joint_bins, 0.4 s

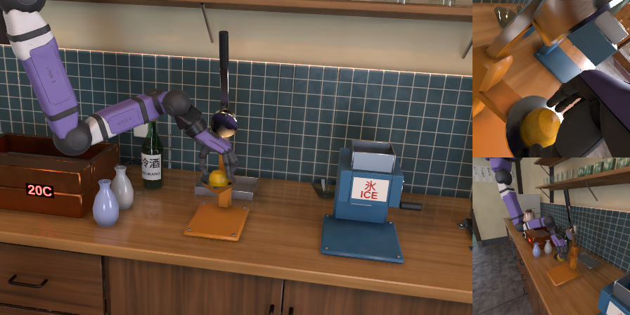R joints -36 9 105 71 -66 -39, 459 164 173, 3 0 -100, 100 -3 3, 56, tips 15 11 122, 21 81 123, 4 83 123, -12 78 120, -28 80 107. Torso joints 433. Base. Camera 502 -1230 706, 0 94 -33, 100 1 4

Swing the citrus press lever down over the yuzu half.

124 127 148 147 133 93 158 128 128 128 128 128 128 128 128 128 128 129 128 128 129 128 128 128 128 128
